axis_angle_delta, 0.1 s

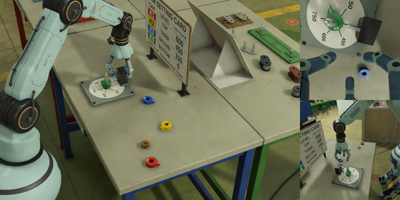R 519 122 120, 0 0 -100, 83 -56 0, 57, tips 0 -37 147, 31 18 147, -32 18 147. Base. Camera -449 -1136 1194, 53 59 -61, 75 -67 0

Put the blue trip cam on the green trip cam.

position: 2.3 -5.2 -2.3; rotation: 0.00 0.00 -1.00 2.0; thumb: 0.0 0.0 0.0; index: 0.0 0.0 0.0; middle: 0.0 0.0 0.0
